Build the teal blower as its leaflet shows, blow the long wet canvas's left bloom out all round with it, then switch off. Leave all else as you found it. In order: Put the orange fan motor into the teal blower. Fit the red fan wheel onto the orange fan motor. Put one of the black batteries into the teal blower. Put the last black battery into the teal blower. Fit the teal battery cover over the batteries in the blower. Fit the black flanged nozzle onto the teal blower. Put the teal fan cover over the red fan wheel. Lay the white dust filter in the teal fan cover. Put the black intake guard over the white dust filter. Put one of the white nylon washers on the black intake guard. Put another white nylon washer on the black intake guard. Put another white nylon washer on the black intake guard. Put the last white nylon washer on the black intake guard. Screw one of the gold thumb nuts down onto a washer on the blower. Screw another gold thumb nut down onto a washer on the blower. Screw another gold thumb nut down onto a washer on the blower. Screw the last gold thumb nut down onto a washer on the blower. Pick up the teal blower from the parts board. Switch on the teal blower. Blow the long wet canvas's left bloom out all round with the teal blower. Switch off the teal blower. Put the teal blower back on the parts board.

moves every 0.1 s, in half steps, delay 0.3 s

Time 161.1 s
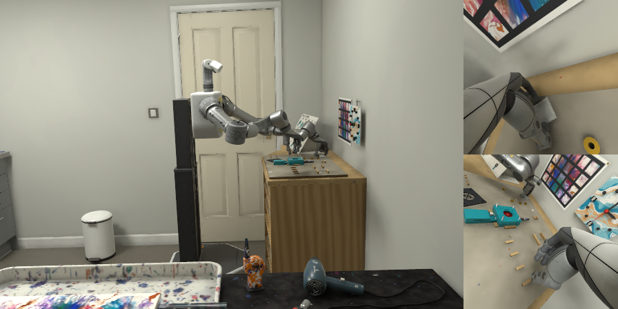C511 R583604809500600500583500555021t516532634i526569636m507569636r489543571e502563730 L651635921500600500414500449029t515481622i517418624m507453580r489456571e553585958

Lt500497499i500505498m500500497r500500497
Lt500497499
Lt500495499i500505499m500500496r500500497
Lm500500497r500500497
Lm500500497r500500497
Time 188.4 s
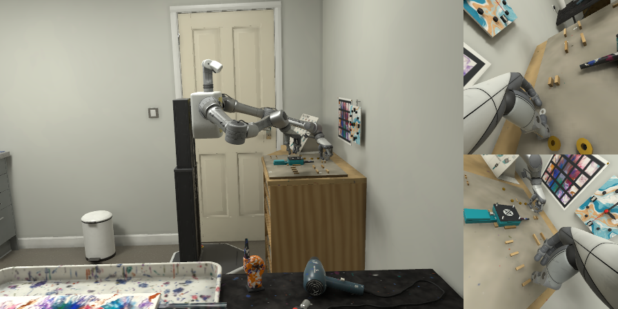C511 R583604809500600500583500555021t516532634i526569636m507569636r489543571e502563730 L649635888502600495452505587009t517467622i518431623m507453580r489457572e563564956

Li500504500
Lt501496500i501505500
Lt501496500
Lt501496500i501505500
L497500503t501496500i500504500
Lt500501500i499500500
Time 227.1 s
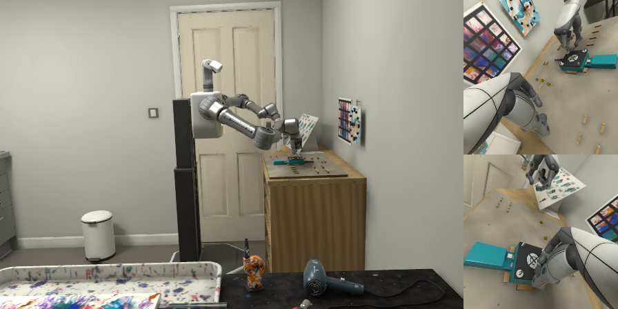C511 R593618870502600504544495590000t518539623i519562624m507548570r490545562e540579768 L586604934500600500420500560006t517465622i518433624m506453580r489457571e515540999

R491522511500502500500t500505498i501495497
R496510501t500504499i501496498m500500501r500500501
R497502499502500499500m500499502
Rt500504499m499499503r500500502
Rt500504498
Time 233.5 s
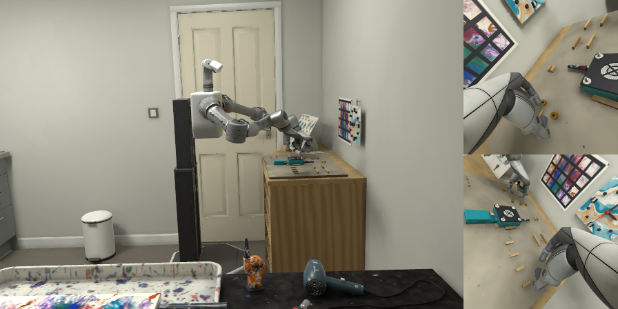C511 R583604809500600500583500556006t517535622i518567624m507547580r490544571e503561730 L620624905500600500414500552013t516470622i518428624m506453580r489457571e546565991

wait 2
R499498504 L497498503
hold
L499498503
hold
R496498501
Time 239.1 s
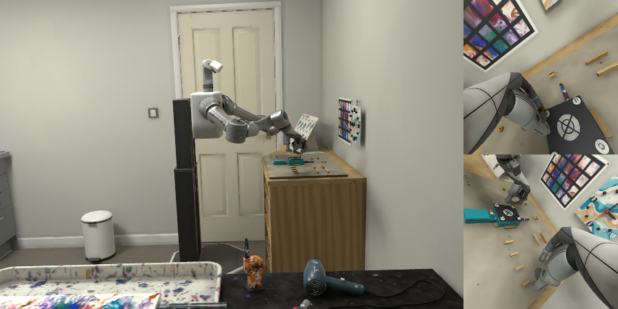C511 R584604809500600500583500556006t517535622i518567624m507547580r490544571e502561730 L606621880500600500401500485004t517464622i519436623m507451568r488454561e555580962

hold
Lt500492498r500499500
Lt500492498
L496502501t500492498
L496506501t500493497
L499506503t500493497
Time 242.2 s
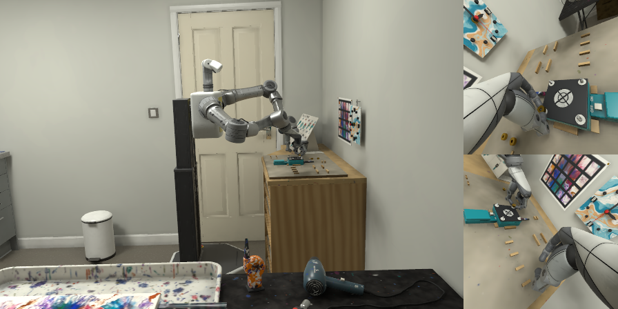C511 R583604809500600500583500556006t517535622i518567624m507547580r490544571e502561730 L607624880500600501445499584004t518463621i518435624m507451568r488453561e565518962

L502498499498610501500t500494498e522560433
L500500500498610501500t500494498e519574426
L500500500500608500500t500494498e517580414
L500500500500608500500t500494498
L498500501501610502500t500495498e499574386
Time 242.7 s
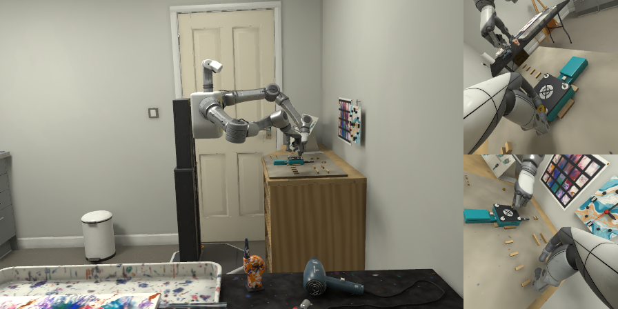C511 R584604809500600500583500556006t517535622i518567624m507547580r490544571e502561730 L607624880500600500553500585003t518462622i518434624m507451568r488453561e569527948

L498500501502610499500t499495498
L498502501502608499500t499495498
L496500501502610499500t499495498i502510496e484532402
L496500501500610500500t499496499
L494502502500608500500t499496499e490488446
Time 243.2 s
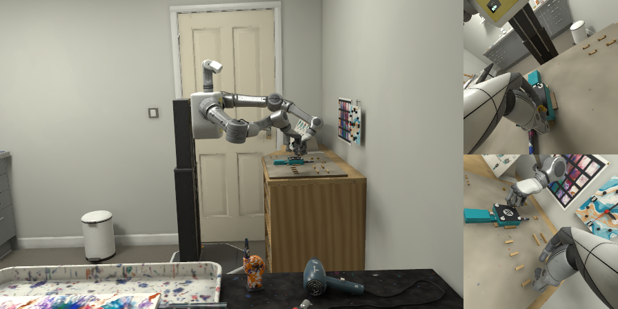C511 R584604809500600500583500556006t517535622i518567624m507547580r490544571e503561730 L607624879500600500600500510003t518461621i518433625m507451568r488453561e570540927

L496500501502610499500t499496499
L497500503502610499500t499495498e497458480
L497502503500610500500t499494498
L497500503500610500500t499494498e501452510
L497500503500610500500t499493498
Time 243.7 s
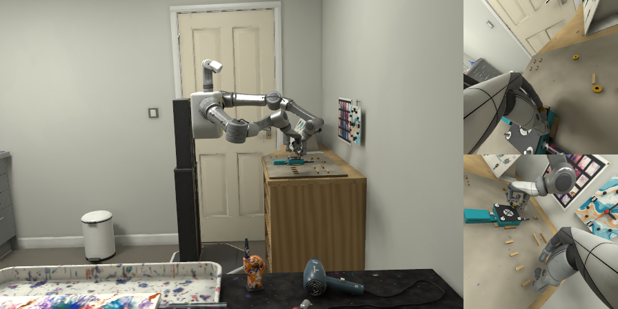C511 R584604809500600500583500556006t517535622i518567624m507547580r490544571e503561730 L606624879500600500560500420003t518463622i519435624m507451568r488453561e568536910

L499500503498608501500t499493498
L499500503500608500500t499493498
L499500503500608500500t499493498i501507497
L499498504500608500500t499493498
L499498504500606500500t499493498
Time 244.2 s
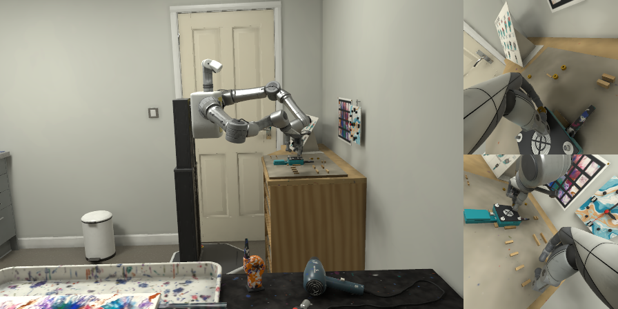C511 R583604809500600500583500556006t517535622i518567624m507547580r490544571e503561730 L606624880500600500463500407004t517464622i519436624m507451568r488453561e568520914

L499500504500606500500t499492498
L499500504500606500500t499492498
L499498504498606501500t499492498e496478556
L499500504498606501500t499493498
L499500504498582501500t499493498
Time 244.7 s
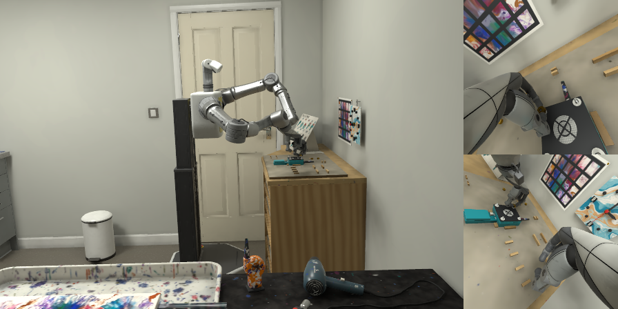C511 R584604809500600500583500556006t517535622i518567624m507547580r490544571e503561730 L606624880500600501400500494004t517464622i519436624m507451568r488453561e566504928

L500498506498540501500t499493498
Lt499494498
Lt499494498
Lt499494498
L499500504t499495498i501507497
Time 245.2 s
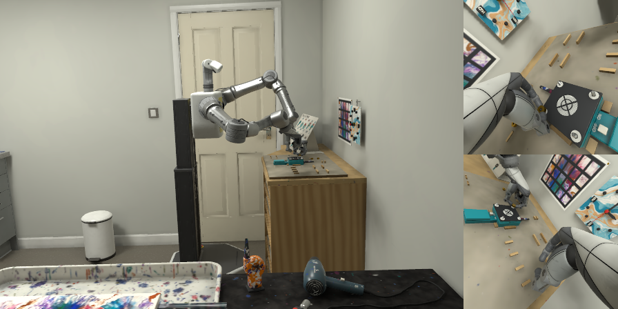C511 R584604809500600500583500556006t517535622i518567624m507547580r490544571e502561730 L606624880500600501414499552003t518463622i518435624m507451568r488453561e565501936

Lt500498499i501503499
Lt500501500i500500501
Li500499500
Lt500501500
Lt500501500i500500499
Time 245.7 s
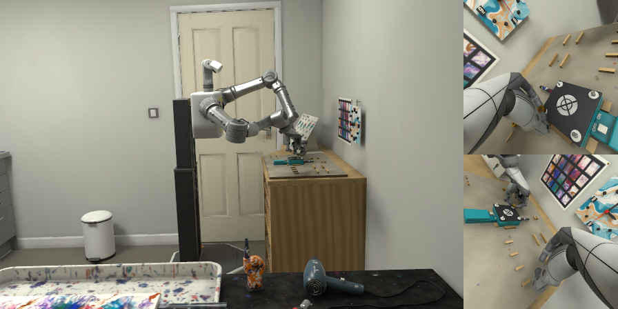C511 R584604809500600500583500556006t517535622i518567624m507547580r490544571e502561730 L606624880500600500414500551004t518463621i518434624m507451568r488453561e565501936

L499500503499498498500t500503500i500498499
Li499497499
hold
Li500499500m500501502r500501502
L498498501500496500500t500501500m500501506r500501505
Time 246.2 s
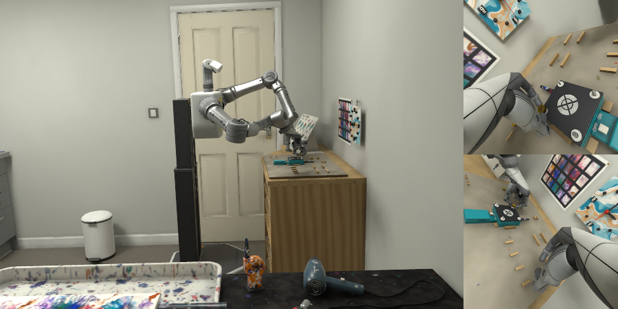C511 R584604809500600500583500556006t517535622i518567624m507547580r490544571e502561730 L606625881500600500414500551008t517465622i518432624m507451568r488453561e565501937

L498498501500462500500i500501500m500500506r500501506e502506480
L498498501498420501500m500500507r500501506
L496498499500398500500t500501501m500500506r501501505e507524447
L496498499500392500500m500501504r501502504
L494500500500390500500m500500503
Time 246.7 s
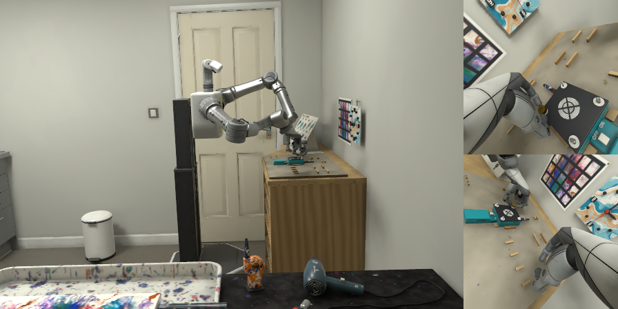C511 R584604809500600500583500556006t517535622i518567624m507547580r490544571e502561730 L607624881500600500403500523010t517467622i518430624m507452574r489455567e566503934

L494500500502390499500m500500502r500501502
L496498499502390499500e505554441
L496500499500390500500
L497500499500392500500m500500501
L497500499501392502500
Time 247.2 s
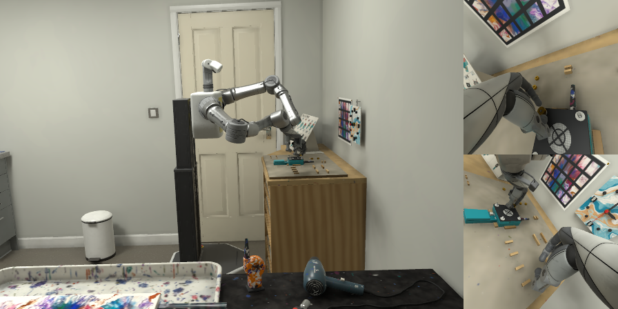C511 R584604809500600500583500556006t517535622i518567624m507547580r490544571e502561730 L606624880501600500423500437010t517468623i518430624m507453579r489457571e567510922

L497498499498392501500
L498500501500392500500
L501500502500392500500
L500500500498394501500
L499498503498394501500
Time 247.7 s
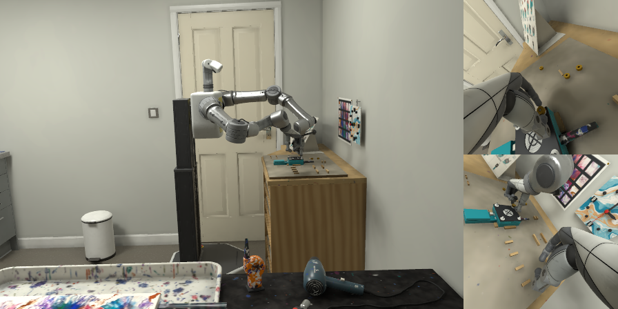C511 R584604809500600500583500556006t517535622i518567624m507547580r490544571e503561730 L606624879501600500525500403010t517468623i518430624m507453580r489457572e568531913

L499500503499392498500
L499500504499392498500
L500500506498394501500
L500500506498392501500e506516580
L498500507497392499500
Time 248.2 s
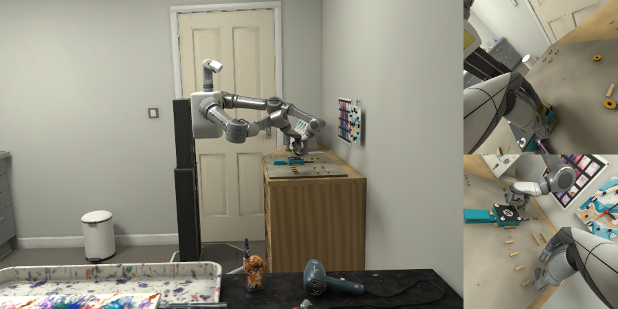C511 R584604809500600500583500556006t517535622i518567624m507547580r490544571e502561730 L607624879501600501592500461010t517468623i518430624m507453580r489457572e568545915

L498498507497392499500
L498496507497390499500
L498496505497390499500
L498496505497392497500
L498496505497392497500
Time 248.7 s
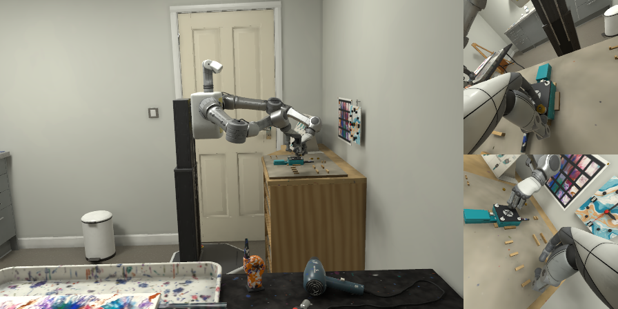C511 R584604809500600500583500556006t517535622i518567624m507547580r490544571e502561730 L607625880500600501582499558010t517468623i518430624m507453580r489457572e570547939

L498496505495392498500
L495496504495392498500
L492498501497396499500
L490496497497404499500
L492494496497410499500e510344357
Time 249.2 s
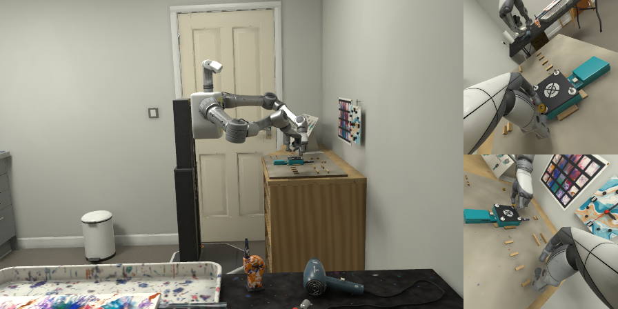C511 R584604809500600500583500556006t517535622i518567624m507547580r490544571e502561730 L608625881500600501493499600010t517468623i518430624m507453580r489457572e565539967

L497490499499416496500e501384360
L501494508502426495500e497440404
L499500515505436496500e498474437
L498500511503440497500e499488448
L498498505501430497500e501498447
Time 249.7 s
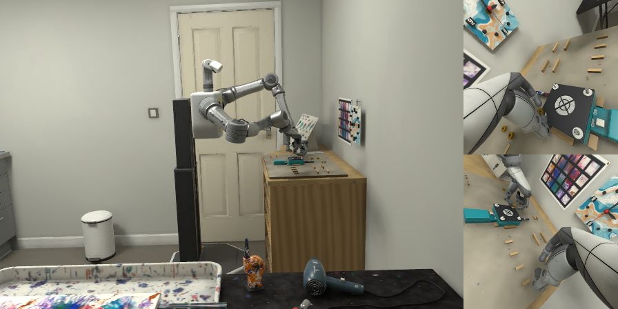C511 R583604808500600500583500556006t517535622i518567624m507547580r490544571e502561730 L607624879499600498420500560010t517468623i518430624m507453580r489457572e566505946

L496498501501410497500e506518456
L491498503504422499500e509528470
L487500506506460500500e506518485
hold
hold
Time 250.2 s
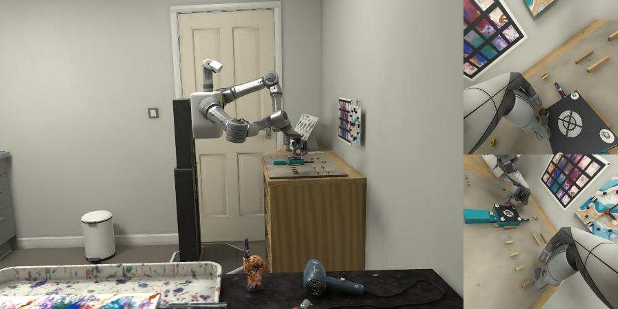C511 R584604809500600500583500556006t517535622i518567624m507547580r490544571e503561730 L607624880500600498400500494011t516469623i518430624m507453580r489457572e566503933

hold
Lt501496500i501504500
L498498501t501494500i501505500
Li500505500
Lt501494500i500505500
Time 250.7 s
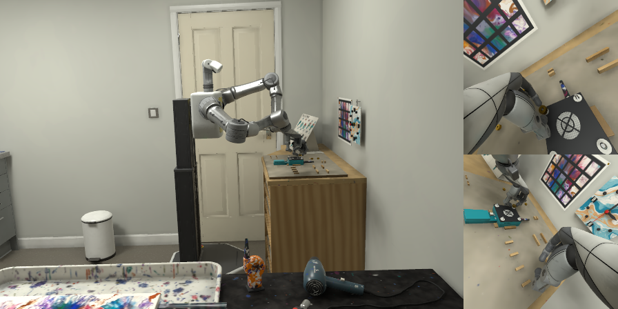C511 R584604809500600500583500556006t517535622i518567624m507547580r490544571e503561730 L606624881500600500401500484010t517468623i518430624m507453580r489457572e566505931

Lt500497499i500502499
Lt501494498i501505498m500500498r500500498
Lt501492496i502507496m500500496r500500497
Lt501491496r500500497
L498498501500524500500t501491497i501508497m500500497r500500497e506520542
L498498501498568501500t501491497m500500497r500500497e507552620
L501500504498598501500t501491498i501508497m500500497r500500497e498574657
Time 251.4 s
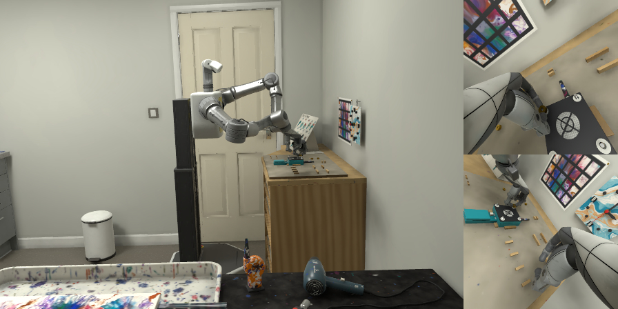C511 R584604809500600500583500556006t517535622i518567624m507547580r490544571e502561730 L606624881500600500401500485003t517463622i519435624m507453577r489457569e566505931

L502500506498608501500t501492497m500500497r500500497
L501498502497610499500t501492497m500500497r500499497
L497498499498610501500t500493498m500500497r500499497
L497498497498608501500
L497498499499608503500t500493498m500499497r500499498
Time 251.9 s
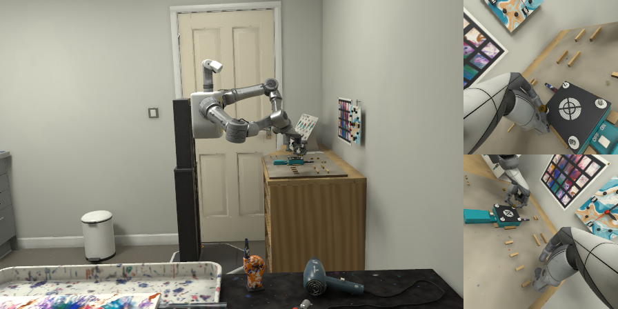C511 R584604809500600500583500556006t517535622i518567624m507547580r490544571e502561730 L607624881500600501411500546001t518462622i519436624m507453573r489457565e566515956

L498498501499610503500e514534468
L496498501499610503500
L494498502501606502500t500493497m500499499r500499499
L496498499501606502500t500494498e520566421
L496498499501608502500t500494498r500499499
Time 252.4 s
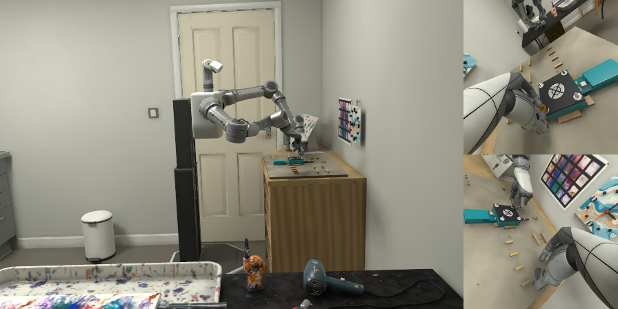C511 R584604809500600500583500556006t517535622i518567624m507547580r490544571e502561730 L608624880501600500505500600001t518461622i519435624m507452569r489455561e567522956

L495498504503608501500t500494498e511574397
L494498502503608501500t500494498
L494500502503606501500t500494498
L494500500503606501500t499494498
L496498501504608499500t499495498e485528401
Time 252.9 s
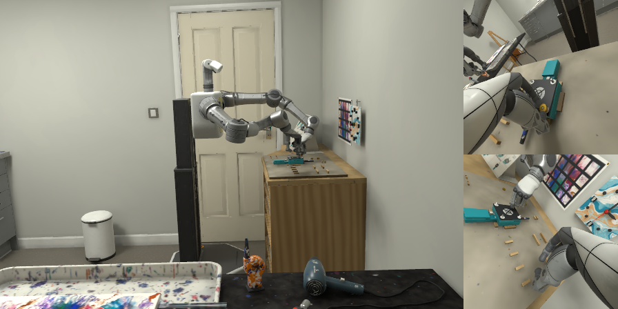C511 R583604809500600500583500556006t517535622i518567624m507547580r490544571e502561730 L608624879501600499588499548001t518461622i519435624m507451568r489454560e571538933

L497498503504608499500t499495498
L497498503502608499500t499496499i502510496e489484443
L497498503502608499500t499496499
Re503502501 L498500505501608497500t499495499e496454482
L498500507501610497500t499495498e501452496
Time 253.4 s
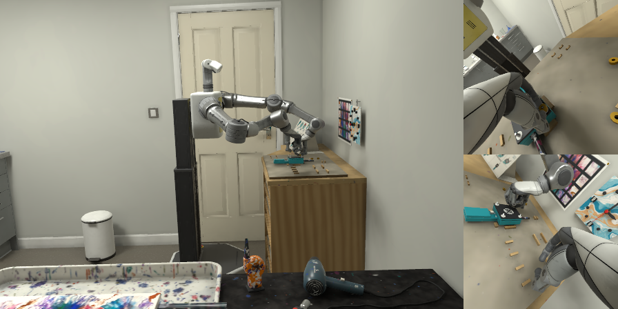C511 R583604809500600500583500556006t517535622i518567624m507547580r490544571e503561730 L606624879500600499587500451001t518460622i518434624m507451568r489454560e568539912

L498498505502610499500t499494498e499448511
L499498504501608497500t499493497
L499498504499608498500t499492498
L499498503500608500500t499492498
L497498503500608500500t499493498
